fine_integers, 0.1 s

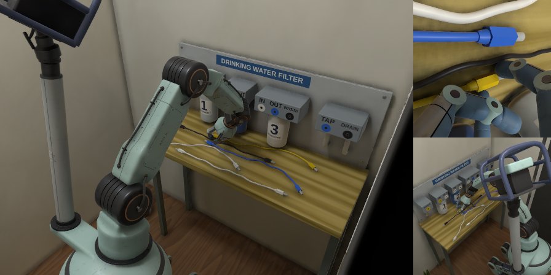R 551 74 9, 22 53 -82, 31 76 57, 36, tips 0 29 103, 21 12 147, -22 12 147. Base. Camera -407 -548 821, 66 47 -58, 57 -82 -1
55103,7354,876,5620,28334,8888,3593,0,2852,10253,2115,1243,14689,-2158,1231,14683,0,0,0

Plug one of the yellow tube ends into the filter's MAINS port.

55097,7334,883,5618,28331,8877,2740,0,2857,10178,1315,743,14789,-1358,831,14783,-1,0,0
